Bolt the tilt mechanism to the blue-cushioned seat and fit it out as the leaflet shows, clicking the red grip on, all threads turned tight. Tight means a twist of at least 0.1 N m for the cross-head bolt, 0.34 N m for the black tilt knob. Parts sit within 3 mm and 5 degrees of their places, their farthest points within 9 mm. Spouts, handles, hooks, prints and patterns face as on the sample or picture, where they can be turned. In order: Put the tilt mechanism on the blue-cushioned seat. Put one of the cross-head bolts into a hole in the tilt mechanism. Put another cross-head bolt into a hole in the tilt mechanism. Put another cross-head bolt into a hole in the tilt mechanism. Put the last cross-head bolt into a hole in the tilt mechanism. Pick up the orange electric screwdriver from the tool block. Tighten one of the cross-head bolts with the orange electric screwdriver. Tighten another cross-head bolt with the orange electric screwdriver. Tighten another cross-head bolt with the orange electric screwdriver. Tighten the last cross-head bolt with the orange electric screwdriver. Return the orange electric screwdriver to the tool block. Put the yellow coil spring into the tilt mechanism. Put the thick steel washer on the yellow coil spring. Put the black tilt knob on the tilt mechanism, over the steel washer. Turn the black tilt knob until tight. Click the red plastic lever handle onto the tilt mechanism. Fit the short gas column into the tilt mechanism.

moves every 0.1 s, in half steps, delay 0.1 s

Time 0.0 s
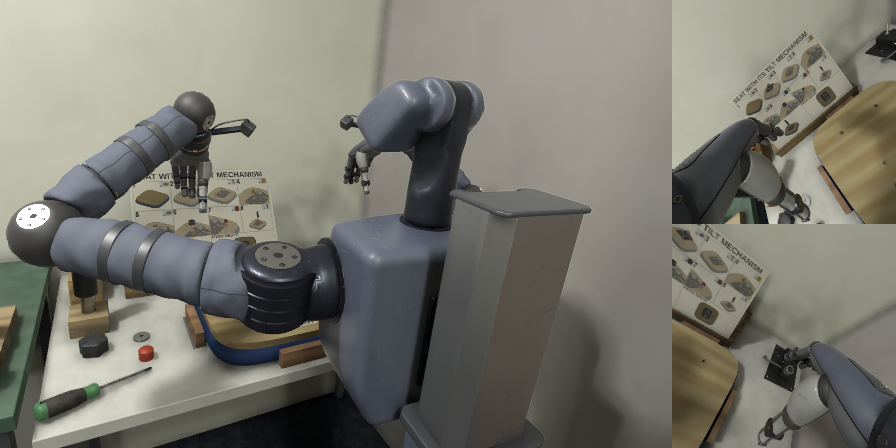C518 R520561522500600500462500592096t515488623i521606624m504606625r487607622l472604602e591563506 L430564469500600500538500408096t515512623i521394624m504394625r487393622l472396602e402557388

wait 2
R500496500
R500494500e500494500 Le499496497
R500490500e500490500
R501488498e500488500 Le499492494
R501484498e500484500 Le497492493
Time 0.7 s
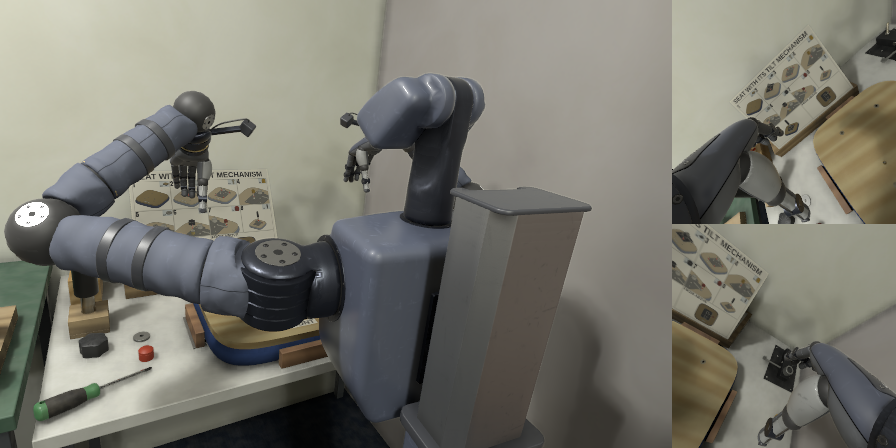C518 R520559523500600500462500592096t515488623i521606624m504606625r487607622l472604602e591562506 L430564469500600500538500408096t515512623i521394624m504394625r487393622l472396602e402557388

R500482500e500482500
R500480500e500480500 L500502500e500486490
R500478500e500478500 Le499484487
R500472500e500472500 Le498482489
R500472500e500470500 Le498482489
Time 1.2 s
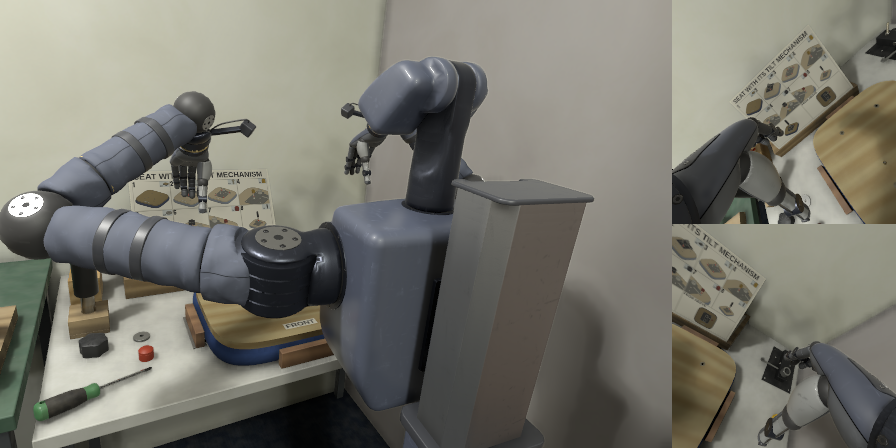C518 R520553523500600500462500592096t515488623i521606624m504606625r487607622l472604602e591556506 L430565470500600500538500408096t515512623i521394624m504394625r487393622l472396602e402553386

R500470500e500470500 Le499480487
R500468500e500468500 Le499480487
R500464500e500464500 Le499478487
R501464498e500466500 Le498478489
R501462498e500464500 L501502498e499476487
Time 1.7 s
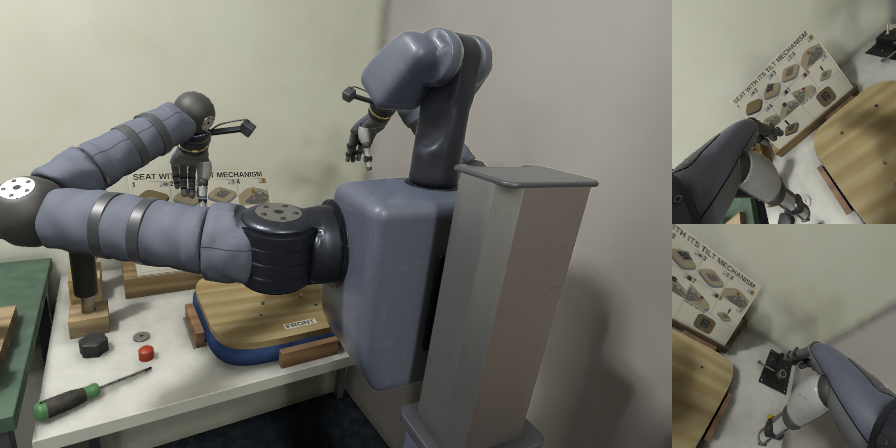C518 R519544523500600500462500592096t515488623i521606624m504606625r487607622l472604602e591547506 L430565470500600500538500408096t515512623i521394624m504394625r487393622l472396602e402548383

R500460500e498462499 Le499472487
R500460500e497464501 Le500478490
R500458500e498460499 Le498474492
R500464500e500464500 Le500474490
R500464500e500464500 Le500474490
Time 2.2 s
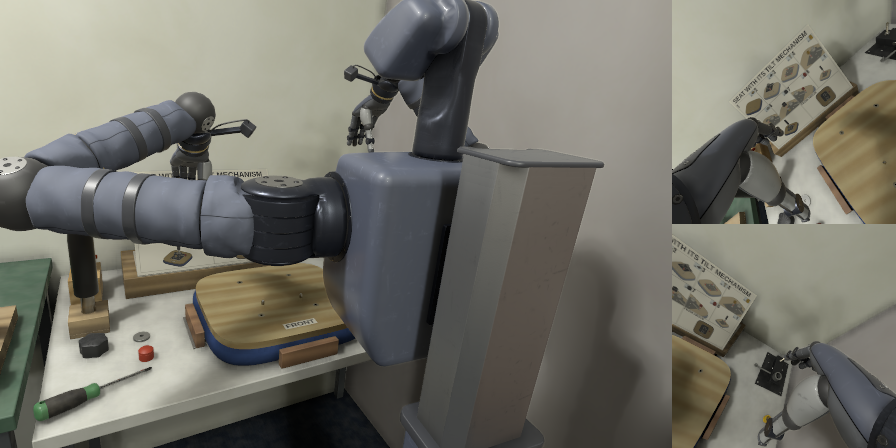C518 R519533523500600500462500592096t515488623i521606624m504606625r487607622l472604602e591537506 L430565469500600500538500408096t515512623i521394624m504394625r487393622l472396602e401541379

R500462500e500462500 Le500472490
R500464500e500462500 Le501472491
R501462498e500462500 Le501470491
R501462498e500462500 Le501470491
R500460500e500460500 Le500470493
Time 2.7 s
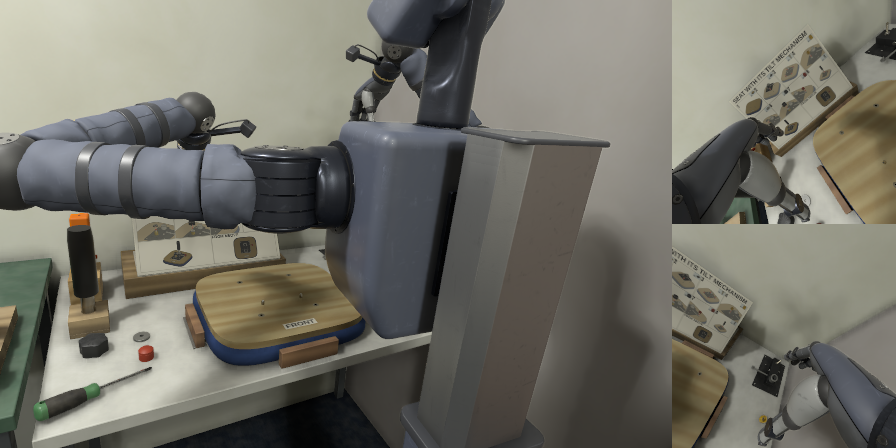C518 R520522522500600500462500592096t515488623i521606624m504606625r487607622l472604602e591526506 L430565469500600500538500408096t515512623i521394624m504394625r487393622l472396602e401533377

R500462500e500462500 Le502470494
R500460500e500460500 Le502468494
R500458500e500458500 Le501466496
R500460500e500462500 Le501470496
R500462500e500464500 Le501472496
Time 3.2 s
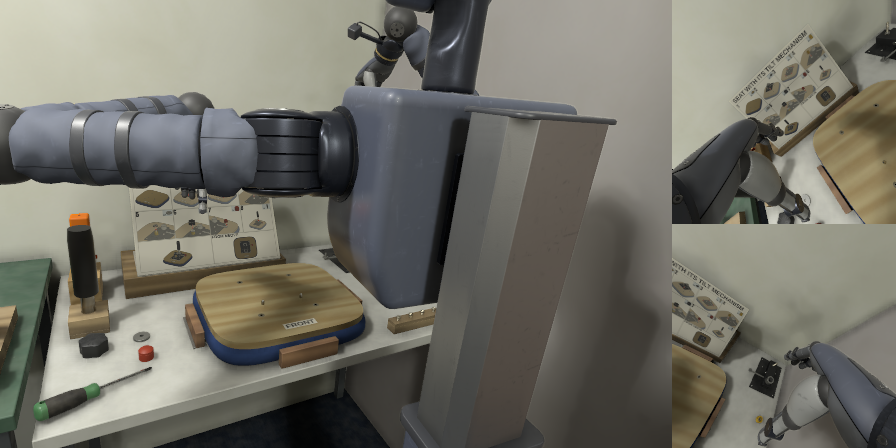C518 R519511522500600500462500592096t515488623i521606624m504606625r487607622l472604602e591515506 L430565469500600500538500408096t515512623i521394624m504394625r487393622l472396602e402524375

R500462500e500462500 Le501472498
R500464500e502462501 L500498500e501472498
R502462501e503462499 Le501470498
R503462499e500462500 Le500470500
R501466498e500466500 Le500474500
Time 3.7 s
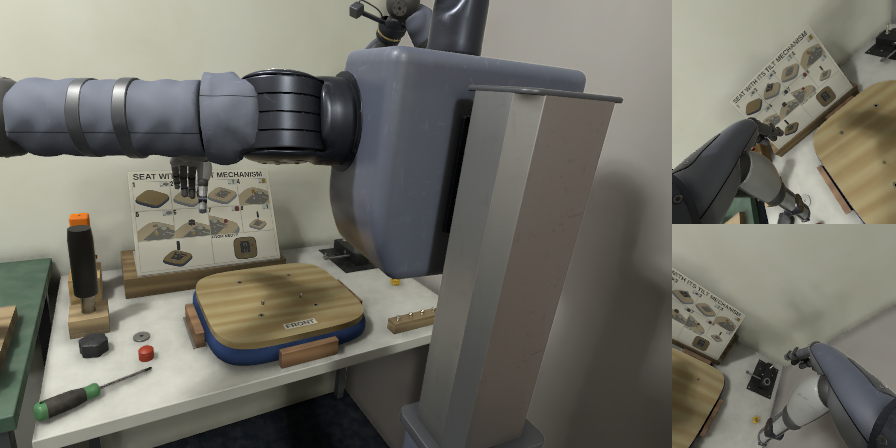C518 R520501523500600500462500592096t515488623i521606624m504606625r487607622l472604602e591505506 L430565469500600500538500408096t515512623i521394624m504394625r487393622l472396602e402516375

R500468500e500468500 Le500476500
R500470500e500470500 Le502478501
R500470500e502468501 Le502474501
R500472500e503468499 Le502470504
R500474500e503472499 Le501474503
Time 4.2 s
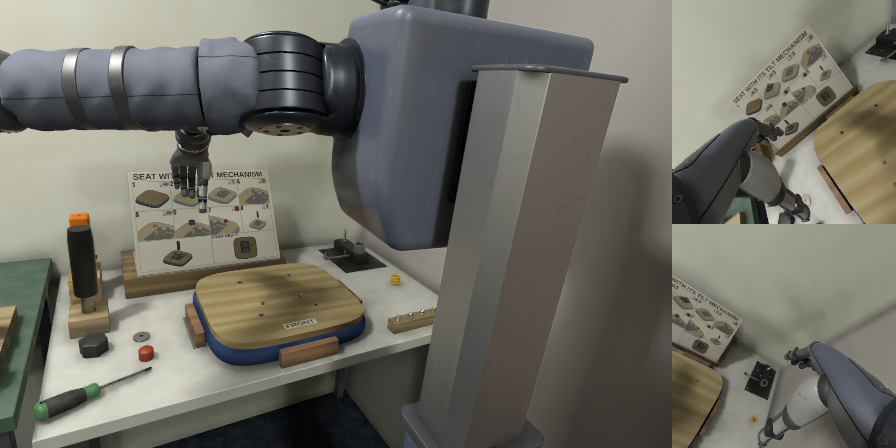C518 R519492523500600500462500592096t515488623i521606624m504606625r487607622l472604602e591496506 L430565470500600500538500408096t515512623i521394624m504394625r487393622l472396602e402509375

R501476498e500474500 Le501482503
R500476500e500478500 Le502486501
R500478500e500478500
R500484500 L501498498
R500488500e500488500 Le501490503
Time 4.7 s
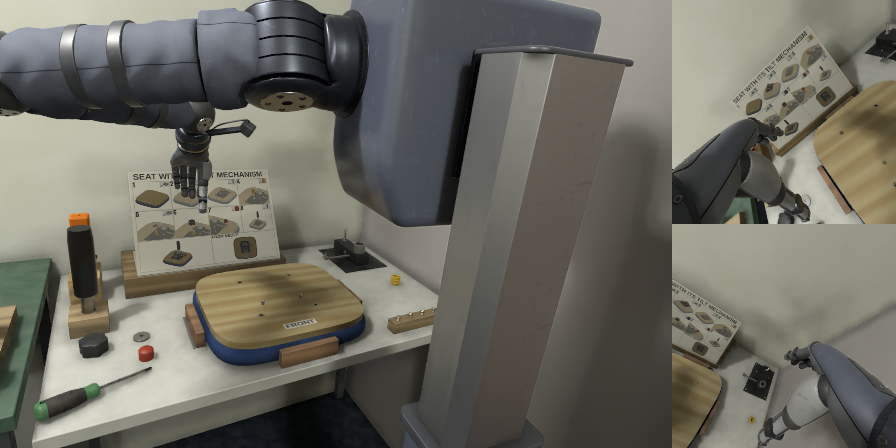C518 R519486522500600500462500592096t515488623i521606624m504606625r487607622l472604602e591489506 L430565469500600500538500408096t515512623i521394624m504394625r487393622l472396602e402504375

R500488500
R501492498e500492500 Le500492500
R501496498 L500500500
hold
hold
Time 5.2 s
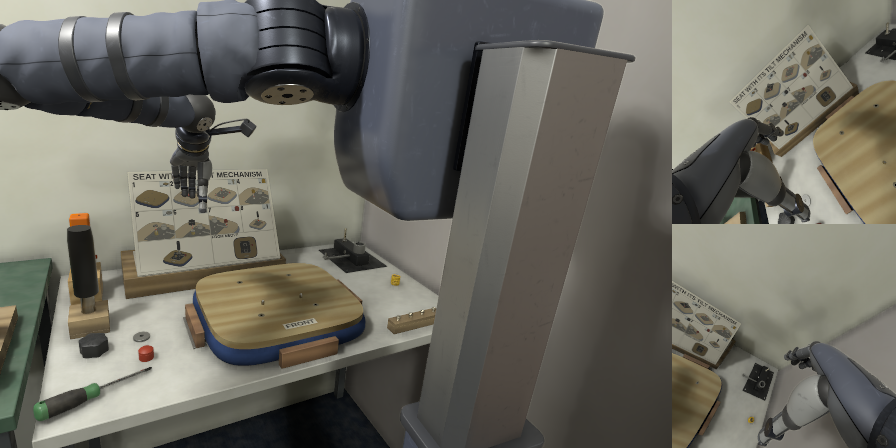C518 R519484522500600500462500592096t515488623i521606624m504606625r487607622l472604602e591487506 L430565469500600500538500408096t515512623i521394624m504394625r487393622l472396602e402502376

hold
B503500503
B512500514
B526501531
R491502509 L494504505 B539502548
L490508507 B549503558
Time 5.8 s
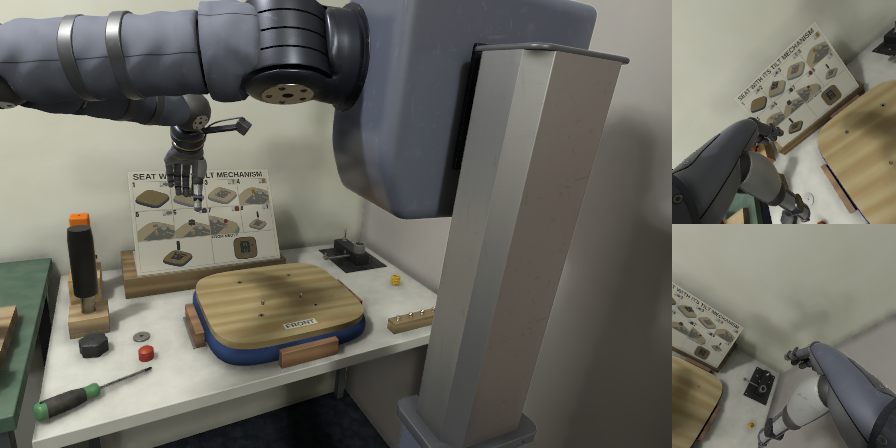C518 R513483525499600501458499591096t515488623i521606624m504606625r487607622l472604602e584487513 L426563468500600501543501410096t515512623i521394624m504394625r487393622l472396602e401502374

B555503563
R493502502 L494502500 B556503564
R500498494 B552503561
B545502553
B534501540
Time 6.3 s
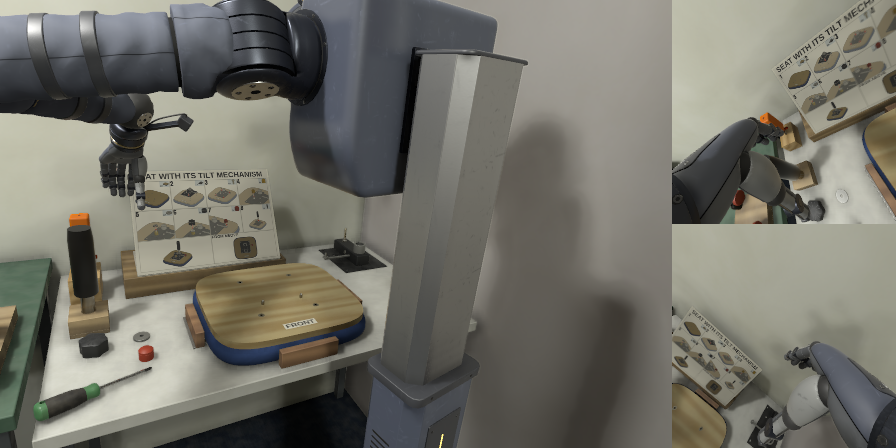C518 R464485541500600500437500578096t515488623i521606624m504606625r487607622l472604602e538486544 L394565465500600500563500422096t515512623i521394624m504394625r487393622l472396602e393502366

R508496497 B520501524
L507496500 B507500509
R515494497
hold
R506498498
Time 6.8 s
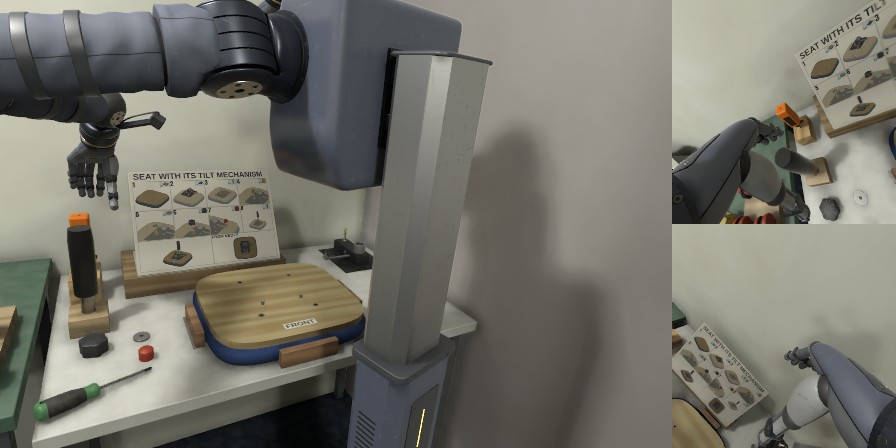C518 R448484543500600500431500573096t515488623i521606624m504606625r487607622l472604602e521486553 L384565461500600500569500427096t515512623i521394624m504394625r487393622l472396602e391502363

L497502502
hold
hold
hold
hold
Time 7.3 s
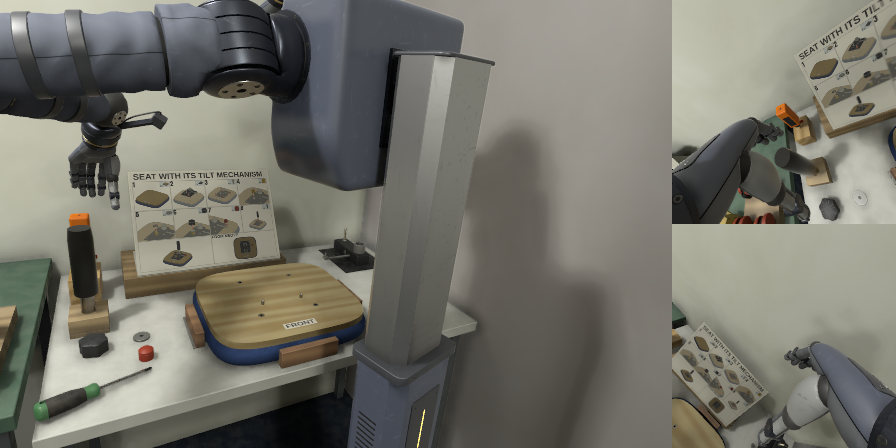C518 R448484543500600500431500573096t515488623i521606624m504606625r487607622l472604602e522487553 L384565461500600500569500427096t515512623i521394624m504394625r487393622l472396602e391502363

hold
hold
R497504502
R495510503498502501500
R495516503
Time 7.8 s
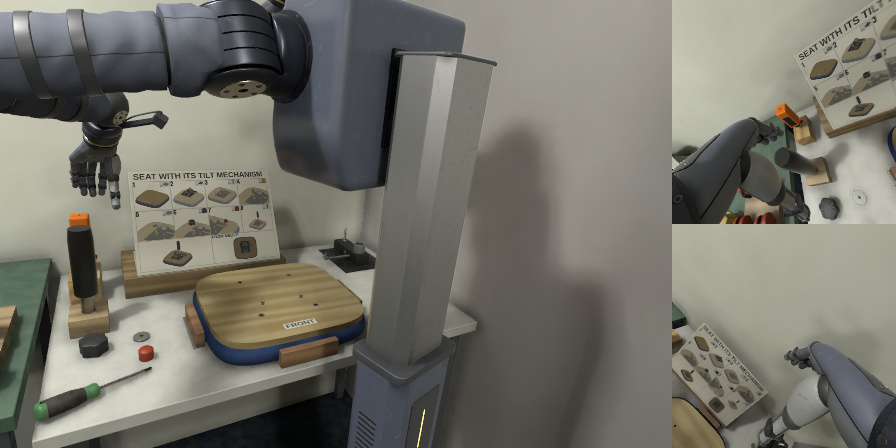C518 R448484543500600500431500573096t515488623i521606624m504606625r487607622l472604602e522487553 L384565461500600500569500427096t515512623i521394624m504394625r487393622l472396602e391502363

R496524505497502502500e494526499
R493534507495504503500e496538498
R489544508495506503500e496544498
R485550510493506505500e498548497
R488556511493508505500e502556496
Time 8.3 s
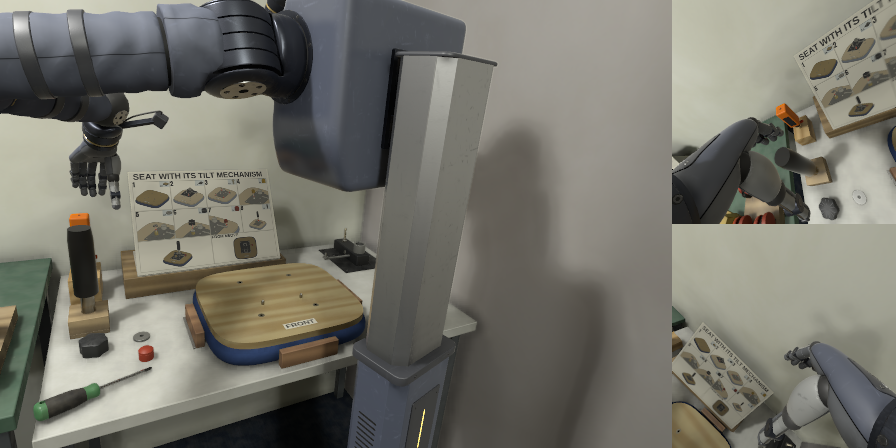C518 R446492544497600497434501575096t515488623i521606624m504606625r487607622l472604602e521495552 L384564461500600500569500427096t515512623i521394624m504394625r487393622l472396602e391503363

R491564511492510506500e505562494
R491572511492510506500e505568489
R494578512492512506500e510576486
R497584510490514507500e513582481
R500590510490516507500e517584476
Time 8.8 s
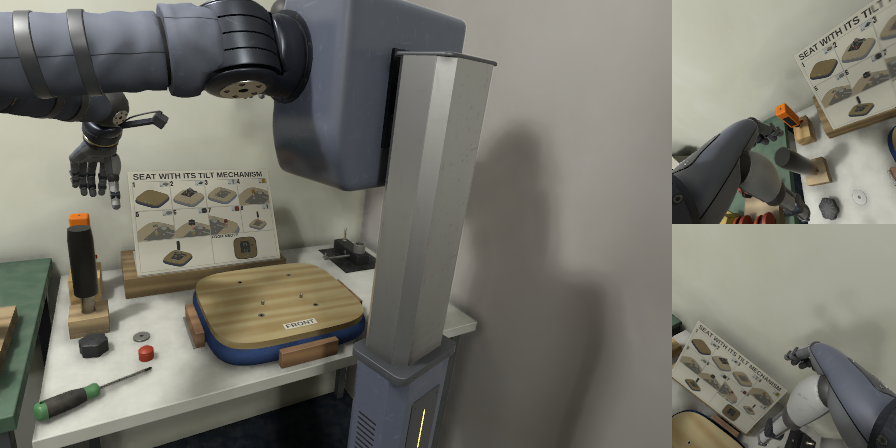C518 R443511547492599489441504581096t515488623i521606624m504606625r487607622l472604602e522513550 L384564461500600500569500427096t515512623i521394624m504394625r487393622l472396602e391502363

R506594508492516506500e523586469
R512598506492518506500e529586465
R519602506492520506500e535586459
R525604504492522503500e538584454
R533606501492524503500e543580446
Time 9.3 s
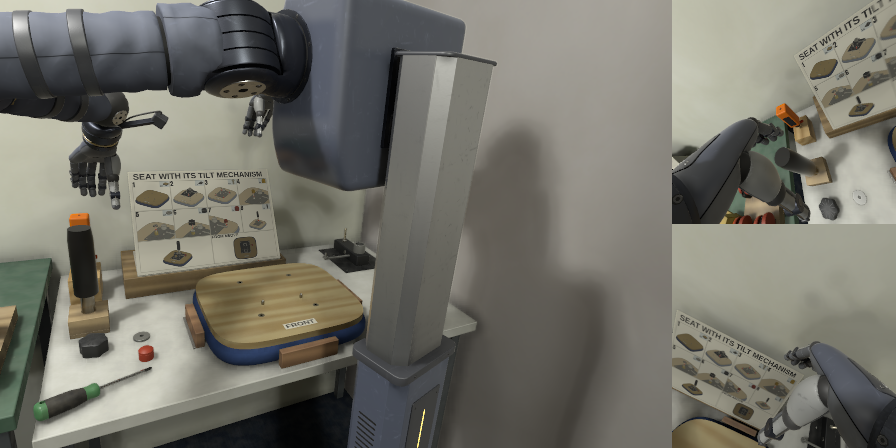C518 R445537549483597483455508589096t515488623i521606624m504606625r487607622l472604602e529536541 L384564461500600500569500427096t515512623i521394624m504394625r487393622l472396602e391502363

R540604498494524502500e549578441
R549604497494524499500e554572438
R557602494496526498500e556564434
R565598491498526497500e560556429
R572594488499526496500e563550426
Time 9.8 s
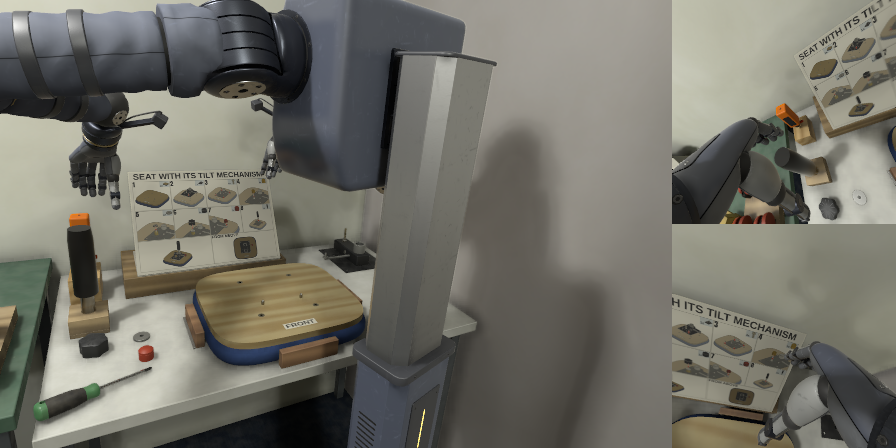C518 R457566549478596481477513596096t515488623i521606624m504606625r487607622l472604602e543557525 L384564461500600500569500427096t515512623i521394624m504394625r487393622l472396602e391502363

R577590488499524496500e565542425
R582584484500524493500e565532425
R585576482503524490500e563522426
R587568481505522489500e561516427
R588562480504520488500e560510429
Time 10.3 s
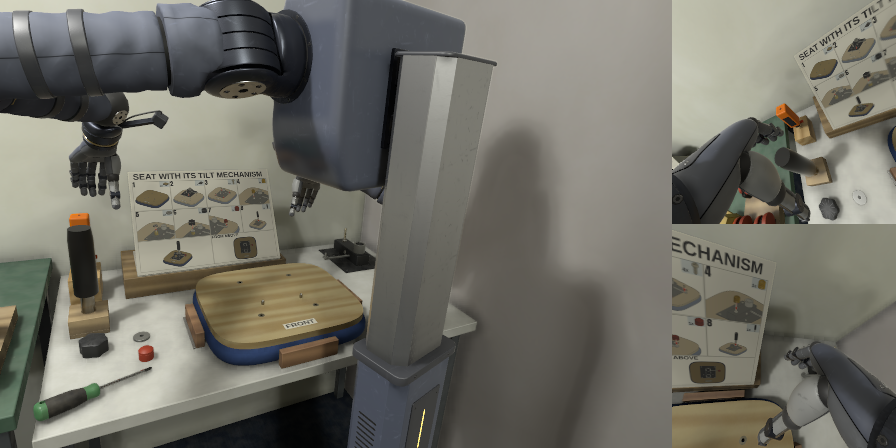C518 R479591545479597487501514599096t515488623i521606624m504606625r487607622l472604602e562567504 L384564461500600500569500427096t515512623i521394624m504394625r487393622l472396602e391502363

R587554478504518488500e558502433
R585546479504516488500e554496438
R581536480506514488500e550494443
R577530480506512488500e546492448
R569526481505510489500e540488452
